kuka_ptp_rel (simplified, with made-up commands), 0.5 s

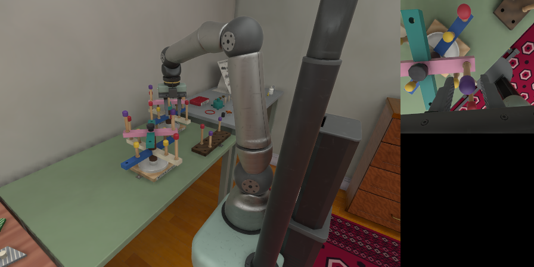R joints -13 8 -33 103 4 71 25, 454 -121 276, -1 0 -100, -71 -70 1, 40. Torso joints 464. Base. Camera -98 526 618, 48 -75 -46, -83 -55 4

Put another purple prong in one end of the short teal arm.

PTP_REL {A1 0.90, A2 -0.21, A3 -0.22, A4 -5.01, A5 -0.19, A6 5.11, A7 -0.71}
